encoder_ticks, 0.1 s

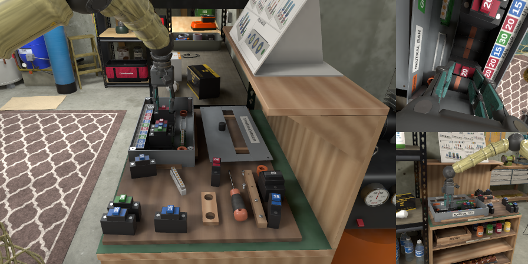R joints 118 5 49 83 -52 -62 -8, 796 105 95, -1 0 -100, -91 42 1, 41. Torso joints 644. Camera 470 -846 558, 38 77 -50, 90 -44 1
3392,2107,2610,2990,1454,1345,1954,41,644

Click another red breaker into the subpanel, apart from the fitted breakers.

3374,2107,2612,2979,1460,1345,1935,30,643
